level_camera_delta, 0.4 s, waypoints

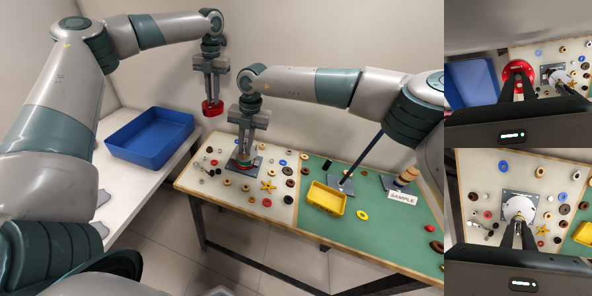R 85 431 464, 0 100 0, 93 0 -37, 18. L -37 327 646, 0 100 0, 93 0 -37, 19. Base. Camera 1320, 0 68 74, 100 0 0

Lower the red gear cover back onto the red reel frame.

R501501501500500500511 L500500500500500500481 B500500500
